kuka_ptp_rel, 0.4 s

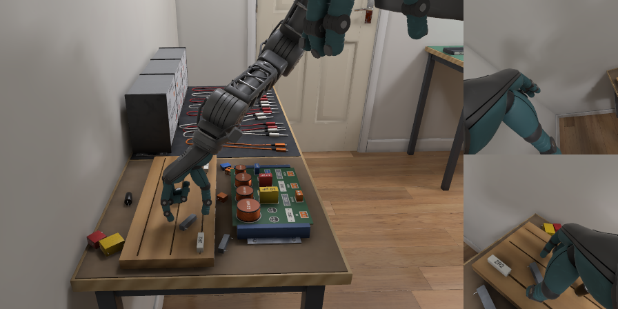R joints 13 28 -44 96 6 -56 65, 511 -123 54, 1 24 -97, 98 -19 -3, 37, tips 15 11 124, 15 82 125, 7 43 74, -10 40 66. L joints 49 60 -30 135 58 -100 53, 449 243 459, 0 0 -100, -100 0 0, 96, tips 15 12 123, 21 -106 124, 4 -106 125, -13 -107 122. Torso joints 483. Base. Camera 702 497 514, -38 -81 -45, -90 43 -1

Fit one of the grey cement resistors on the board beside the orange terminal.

R: PTP_REL {A1 4.63, A2 7.35, A3 -3.94, A4 -4.07, A5 26.07, A6 15.45, A7 -18.45}
R: GRIP(37.0)
